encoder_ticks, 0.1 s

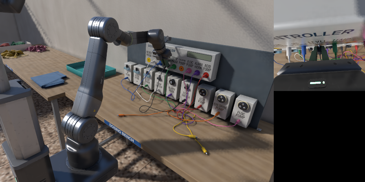R joints -11 32 61 -7 56 13, 722 38 261, 52 0 -86, 0 -100 0, 13. Torso joints 395. Base. Camera -241 -637 615, 65 63 -43, 70 -71 1
1926,2413,2746,1971,2685,2197,13,395,0,0,2048

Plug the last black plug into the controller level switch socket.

1924,2400,2763,1968,2678,2201,0,395,0,0,2048
